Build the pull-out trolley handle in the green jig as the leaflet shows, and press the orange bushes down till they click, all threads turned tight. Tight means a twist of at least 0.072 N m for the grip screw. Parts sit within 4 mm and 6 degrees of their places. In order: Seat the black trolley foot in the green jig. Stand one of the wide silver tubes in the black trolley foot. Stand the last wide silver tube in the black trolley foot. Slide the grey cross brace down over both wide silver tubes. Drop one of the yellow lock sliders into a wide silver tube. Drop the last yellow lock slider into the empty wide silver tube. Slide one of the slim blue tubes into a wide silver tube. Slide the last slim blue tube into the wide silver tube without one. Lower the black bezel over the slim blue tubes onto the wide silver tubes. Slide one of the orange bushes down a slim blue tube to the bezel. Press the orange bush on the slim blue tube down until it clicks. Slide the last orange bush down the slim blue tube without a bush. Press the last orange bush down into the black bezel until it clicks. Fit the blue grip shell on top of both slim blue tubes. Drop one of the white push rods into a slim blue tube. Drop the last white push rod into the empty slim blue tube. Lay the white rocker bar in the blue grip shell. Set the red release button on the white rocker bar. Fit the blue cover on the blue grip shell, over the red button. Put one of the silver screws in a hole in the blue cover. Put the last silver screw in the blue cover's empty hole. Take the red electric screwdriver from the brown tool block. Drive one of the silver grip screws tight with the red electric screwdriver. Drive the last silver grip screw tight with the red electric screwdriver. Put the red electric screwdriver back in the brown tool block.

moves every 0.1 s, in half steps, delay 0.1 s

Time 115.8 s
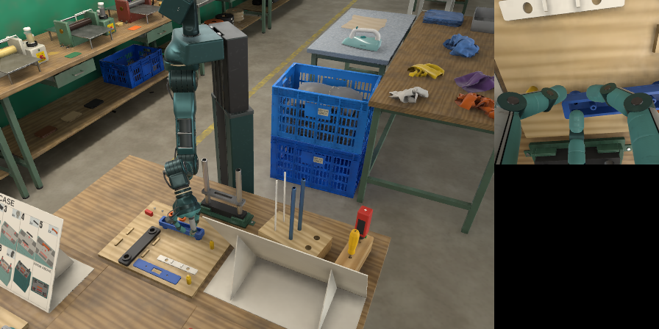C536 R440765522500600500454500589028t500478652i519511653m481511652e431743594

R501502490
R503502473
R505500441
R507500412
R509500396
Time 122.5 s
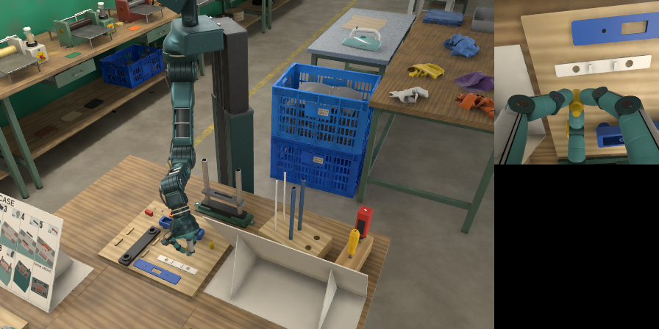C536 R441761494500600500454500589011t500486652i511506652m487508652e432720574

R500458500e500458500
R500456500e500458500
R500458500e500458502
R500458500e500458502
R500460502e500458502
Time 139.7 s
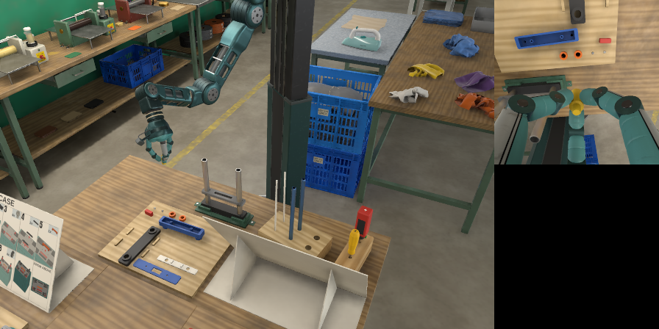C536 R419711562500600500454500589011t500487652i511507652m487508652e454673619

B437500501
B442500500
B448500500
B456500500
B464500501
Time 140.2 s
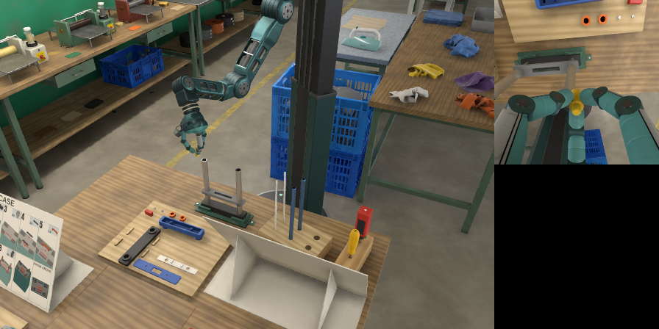C536 R448711574500600500453500589011t500487652i511507652m487508652e483673631

B473500501
R496502498500500498500 B482500500
B492500500
hold
hold
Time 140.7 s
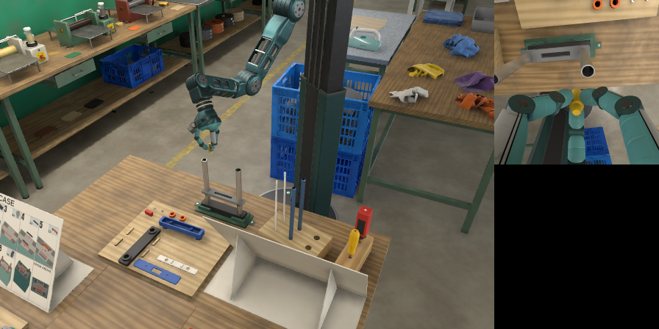C536 R458710578500600500453500588011t500487652i511507652m487508652e495673636

R487508495
R483514494
R483514492
R485512494
R487508495
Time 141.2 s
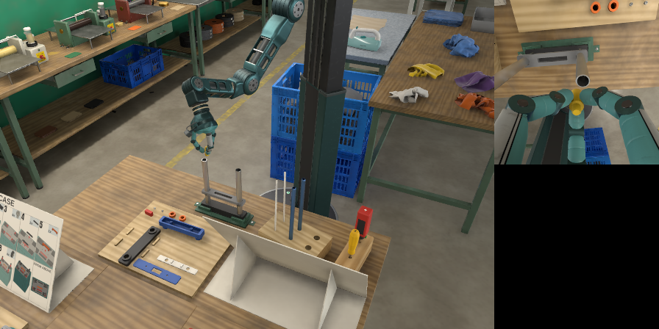C536 R454713576501600500453500588011t500487652i511507652m487508652e493671635

R492506497
R496502498
hold
hold
hold
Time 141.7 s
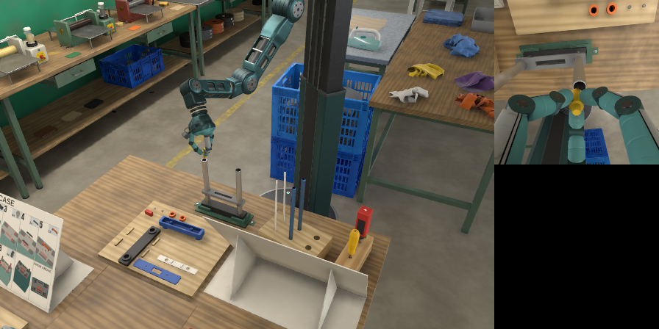C536 R453714576501600500453500588011t500487652i511507652m487508652e492670635

hold
hold
R494510501500502502500
R490518501
R492520501498500500500
R498516500
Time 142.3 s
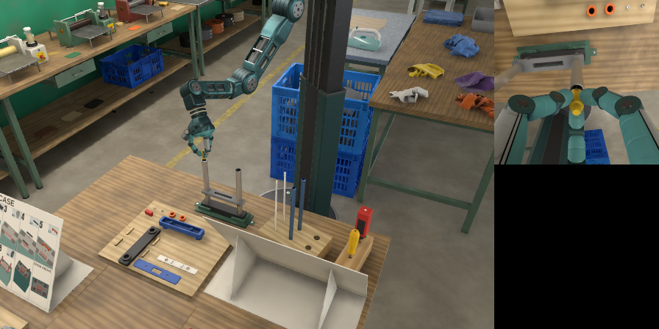C536 R451717576500600500454500589011t500487652i511507652m487508652e492670635

R500514500
R500512500
R500510500
R500510500
hold
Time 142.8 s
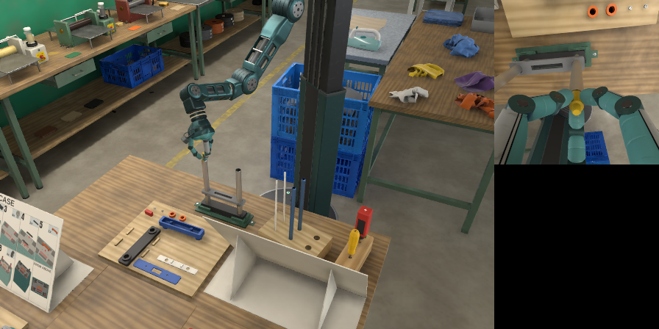C536 R451720576500600499454501589011t500487652i511507652m487508652e492670636

hold
Ri487492493
hold
hold
hold
Rt500505498i493496497m507496497
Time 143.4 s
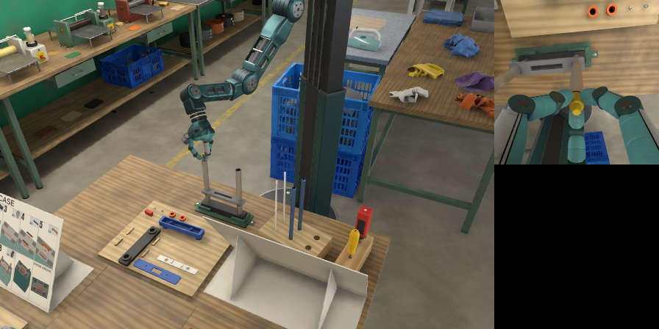C536 R451720576500600499454501589011t500487652i511507653m487508652e492670636

Rt500501500i499500500m501500500
Rt500499500i501500500m499500500
Rt500498499i501501499m499501499
Rt500498499i502501499m499501499
Rt500497500m498501500
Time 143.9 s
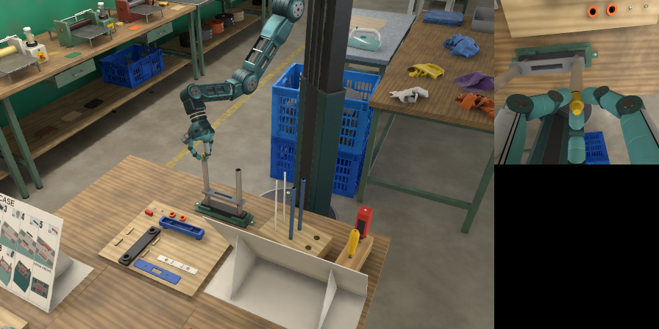C536 R451720576500600499454501589015t500484652i513508653m485509652e492670636

Rt500494500i507504500m494503500
Rm495503500
Rt500496500m497502500
Rt500498501i502501500
hold
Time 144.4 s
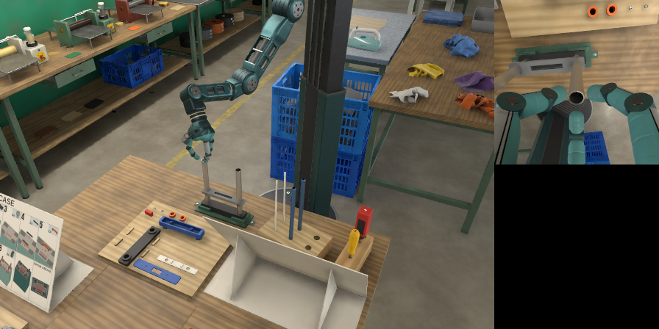C536 R451720576500600499454501589029t500478652i520511652m480511652e492670636

hold
R500498500t500501500
R502480500500502500500t500502499i498499499m501499500
R505460495t500505498i493496497m506497498
R530448478500504500500t500501500i499499500m501500500
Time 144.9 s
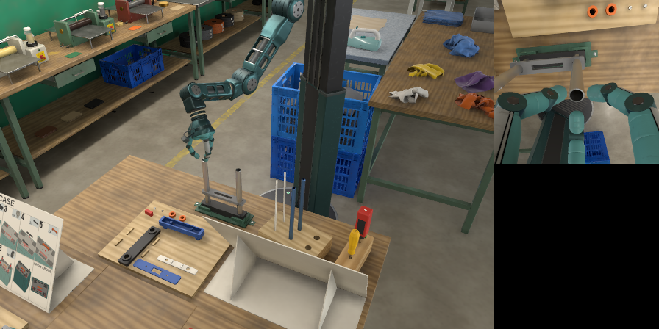C536 R451718576500600499454501589027t500479652i519511652m481511652e492670636

R558446459502504500500t500504499i496497498m504498498
R580456446502504500500t500498501i502501501m498501501
R588470439500504500500
R593484437500504500500i503502502
R595490436500506500500
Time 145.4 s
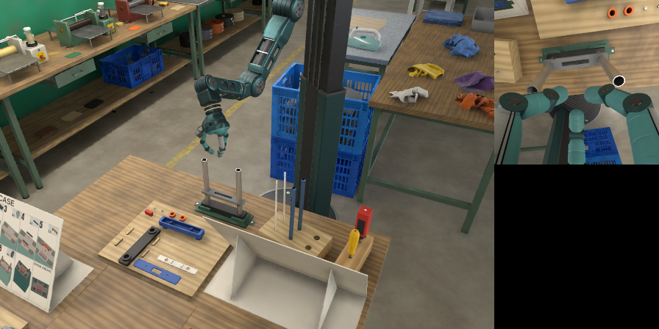C536 R468707564500600499458500591024t500479652i517510652m482510652e499671630

R594494441500506500500
R594494441500508500500
R596496442500508500500
R598496442500508500500
R598498444498508500500
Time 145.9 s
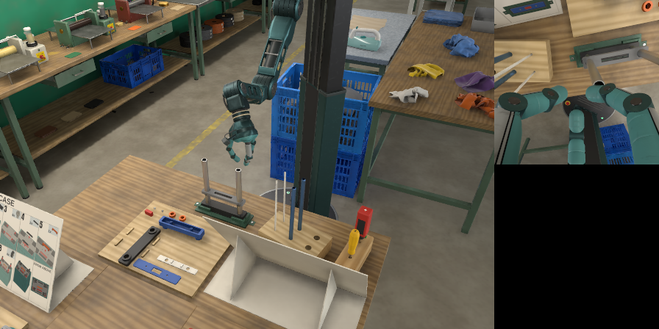C536 R493706548500600500463499593026t500479652i519511652m482511652e511671622

R598498446498508500500
R601500450500508500500
R601500452500508498500
R601500452498508498500
R598500456498506500500
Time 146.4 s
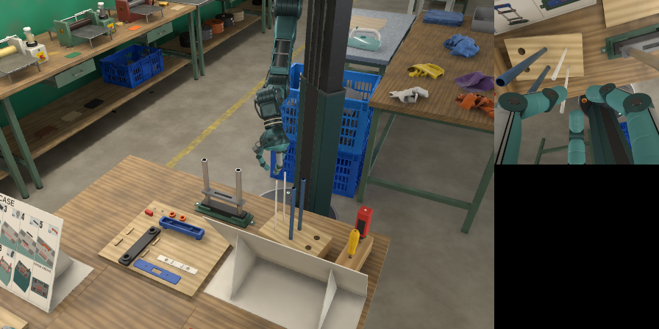C536 R519706535500600500470500595026t500479652i519511652m482511652e524667614

R584500464
R567500472500502500500
R546498480
R529500489
R517500492498502500500
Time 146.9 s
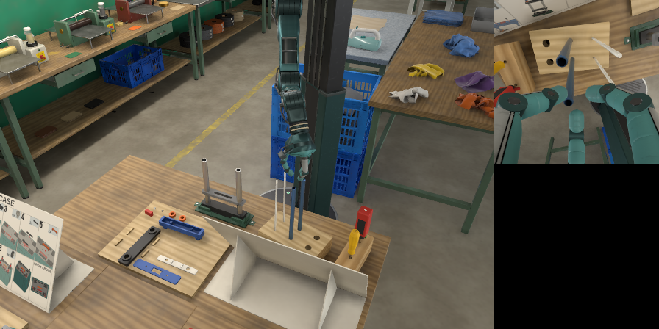C536 R537706527500600501473499596026t500479652i519511652m482511652e534662608

R510500497
R506500499
R502500500
hold
hold
R500502502500494500500
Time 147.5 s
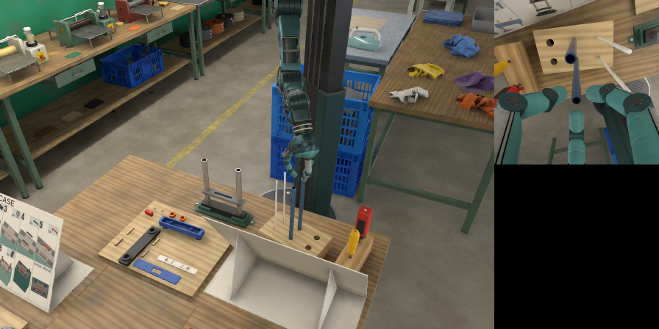C536 R539706526500600500474500596026t500479652i519511652m482511652e536661608

R505504505500486500500
R509508509500478500500
R511512511500474500500
R509526509500476500500
R507544507500484498500
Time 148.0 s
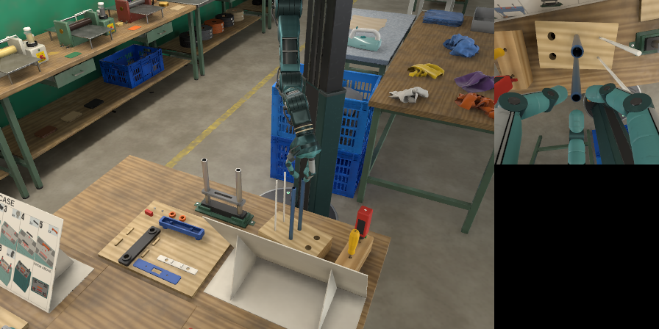C536 R541708527499600500459500591026t500479652i519511652m482511652e535662608

R502562504
R500572502500498500500
R500576500
R500574500
R500564500
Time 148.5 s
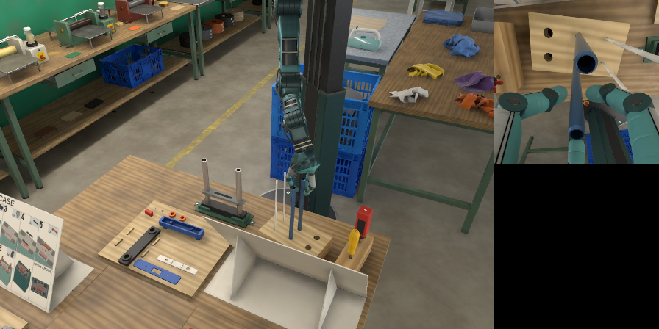C536 R542725528500600500454500589026t500479652i519511652m482511652e535664610

R500552500
R500536500
R500524500
R500514500
R500510500
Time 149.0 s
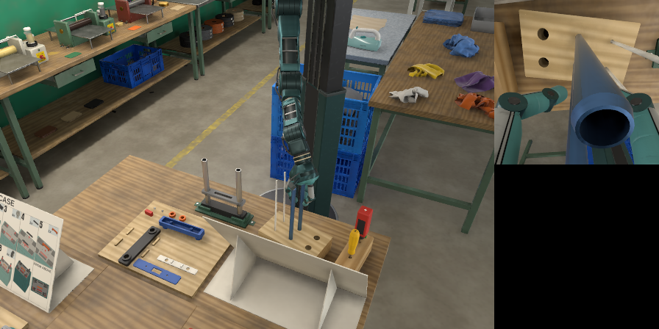C536 R542736528500600500454500589026t500479652i519511652m482511652e535662608

R500506500
hold
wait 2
Rt500505500i496497500m503498500
hold
Rt500505500i495497500m503498500
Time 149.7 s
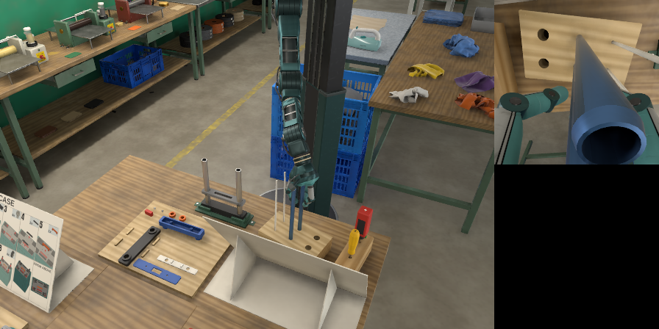C536 R542736528500600500454500589022t500481652i517510653m483510652e535661608

Rt500505500i495497500m503498500
Rt500505500i495497500m503498500
Rt500505500i495497500m504498500
Rt500499499i500500499m504498500
Rt500503498i495497497m502499498
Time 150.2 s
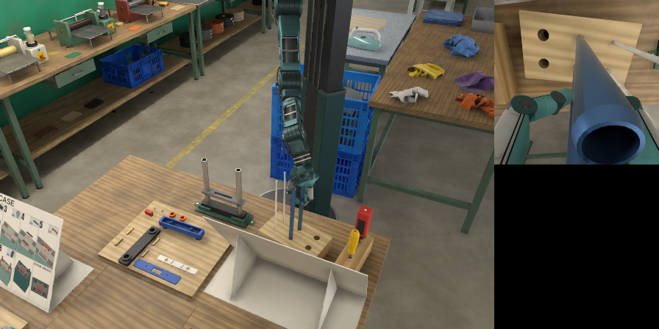C536 R542736528500600499454500589012t500486653i512507654m487508653e535661608

Rt500507496i490494494m507496495
Rt500512495i485491492m511493493
Ri485491491m513493493
hold
Ri486492492
hold
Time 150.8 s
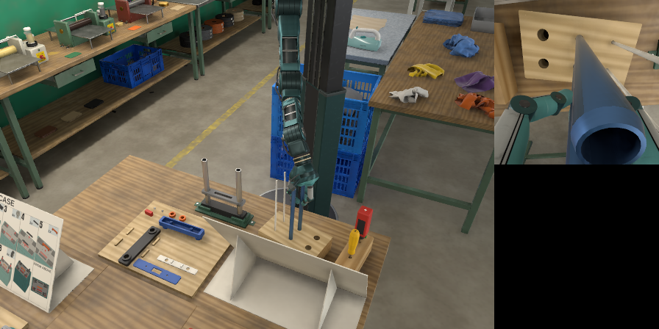C536 R542736528500600499454500589009t500488652i511506652m487507651e535661608

hold
R500482500
R500456500
R500424498t500509495i488493493m510494495
R498404504t500508496i490494494m508495496
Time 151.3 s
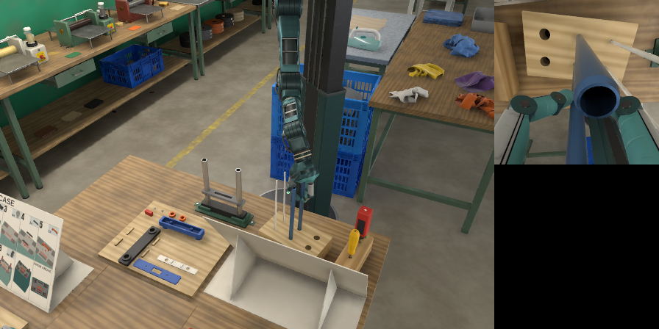C536 R542731528500600500454500589009t500488652i511506652m487507651e535663609

R486400522502502500500t500509496i489493494m509494495
R471404542502504500500i487492493m511493494
R453418560502508500500t500511495i486492492m512492493
R437428568502512500500
R427436567502516500500
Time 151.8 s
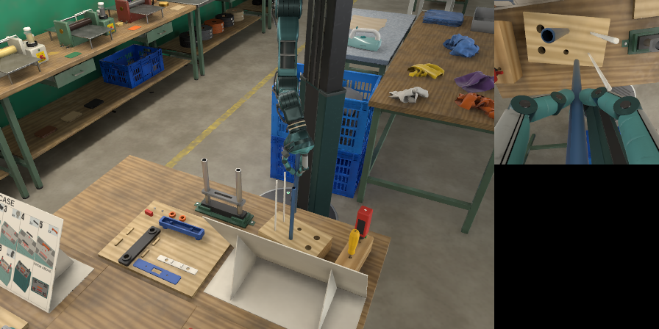C536 R535707537500600499457501591009t500488652i511506653m487507652e533670615

R423438563502518500500
R418438558502518500500
R416436554502520500500
R413434548502520500500
R410434543502520500500
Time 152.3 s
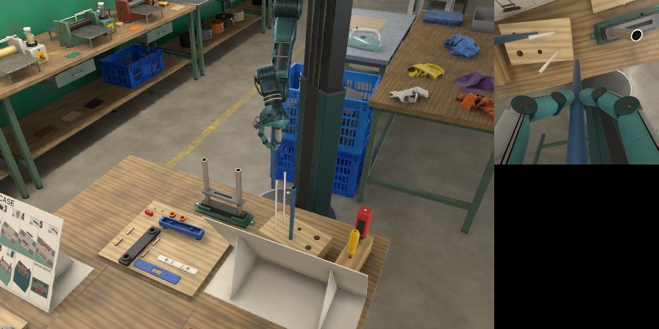C536 R515691553500600499473501596009t500488652i511506653m487507652e524674621

R407434533502522500500
R406436523502522500500
R416446508502518502500t500509495i488493493m510493494
R433458496500514502500t500507496i491494494m508494495
R454474489500508502500
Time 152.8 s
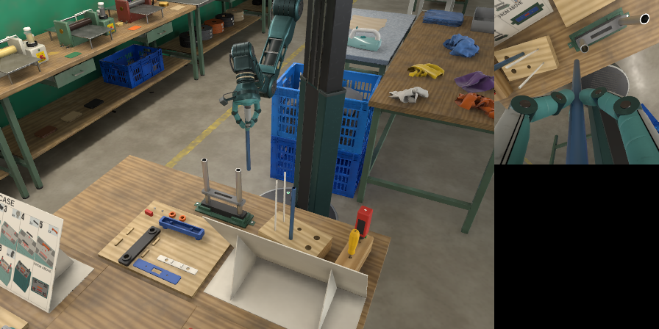C536 R492676559500600500490500599009t500488652i511506653m487507652e510667618

R470484487500506500500
R483492490i490494495
R491496493
R496498496
hold
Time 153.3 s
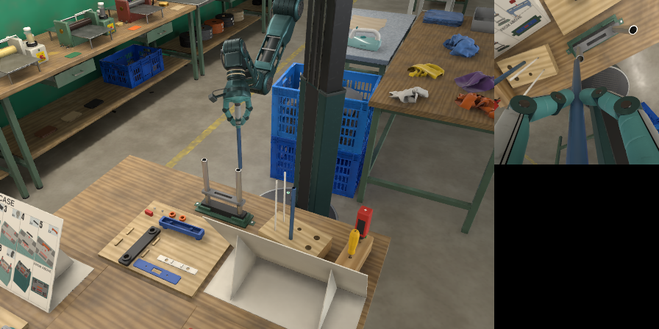C536 R486673557500600500494500600010t500487652i511506653m487507652e506662616

hold
R502500500
hold
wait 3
R502500500
hold
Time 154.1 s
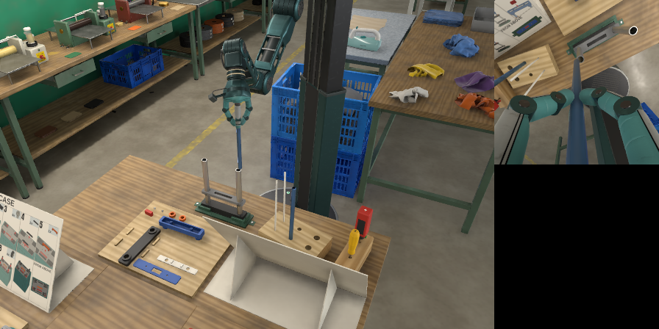C536 R486672556500600500494500600010t500487652i511506653m487507652e506662615

Rm508494495
Rm508494495
R496500504m508494495
R491504509m508494496
R489510511m508494496
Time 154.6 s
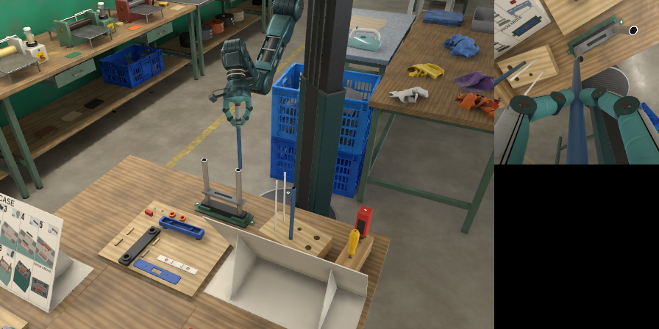C536 R486673557500600500494500600010t500487652i511506653m487507652e506662616

R491514511i490493494m508494495
R493514507i490493494m508494495
R496512502i490493494m508494495
R500510500i490493494m508494495
R500510500i490493494m508494495
